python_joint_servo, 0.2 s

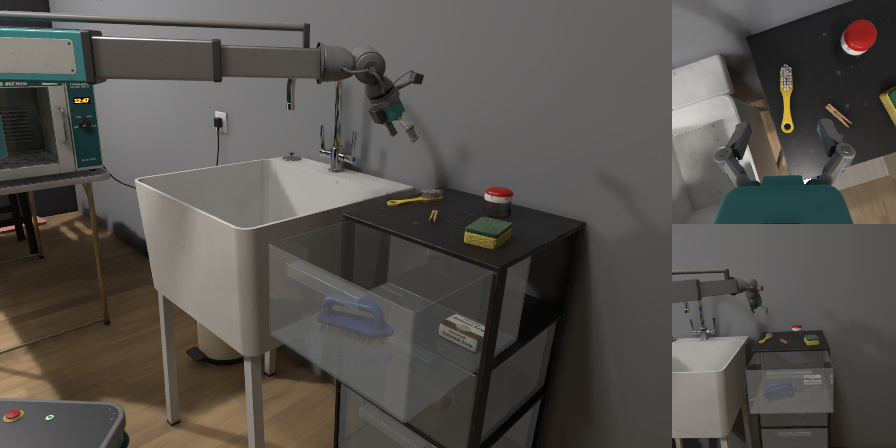R joints 78 209 180 12 -57 -21, 284 -948 1040, 28 -50 -82, -87 -49 0, 70. Torso joints 700. Camera -892 -804 1231, 94 1 -33, 2 -100 3
arm.servo_j([1.363, 0.209, 0.180, 0.207, -0.991, -0.369])
arm.gripper.move(0.070)
torso.move(0.700)

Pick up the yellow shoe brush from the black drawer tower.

arm.servo_j([1.363, 0.209, 0.180, 0.205, -0.994, -0.368])
torso.move(0.672)
